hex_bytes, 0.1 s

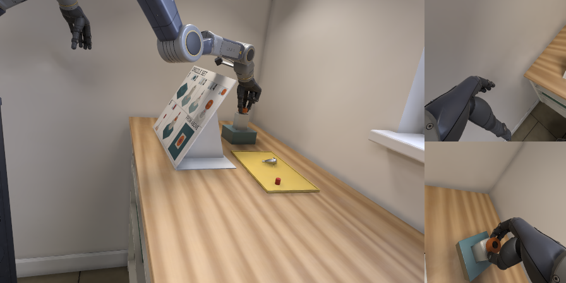R 145 215 1143, -1 100 0, 52 0 85, 27, tips 14 26 124, 24 68 125, 6 68 125, -9 41 58, -21 41 52. L -463 53 1115, 0 100 0, -1 0 -100, 96, tips 15 12 123, 21 -106 124, 4 -106 125, -13 -107 122, -28 -104 102. Base. Camera 1184, 4 30 95, 99 -12 0

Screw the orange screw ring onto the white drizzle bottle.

7FE7FB8018067FDA0BDFA80F80A7FA8008008008008008008008008008008008007FC7FC802800800800000800800800800800800800800800800800800800800800800800800
